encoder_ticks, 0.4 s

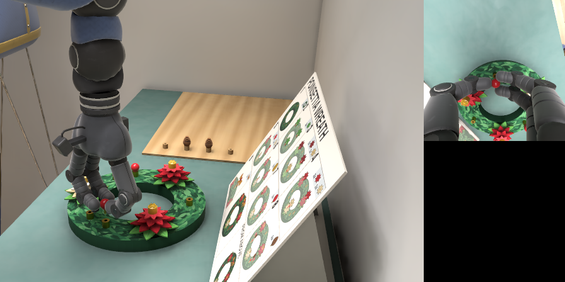R joints 107 75 -123 117 -73 -4 -15, 569 -532 61, -1 0 -100, -82 57 1, 5, tips 0 -16 158, 15 12 160, -15 12 160. Torso joints 757. Base. Camera 798 -1172 476, -7 92 -40, 99 10 3
3261,2900,644,3377,1216,2005,1872,5,0,-16,158,15,12,160,-15,12,160,757,0,0,2048

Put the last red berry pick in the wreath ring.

3255,2900,643,3378,1223,1996,1872,0,0,-14,157,15,10,159,-15,10,159,758,0,0,2048
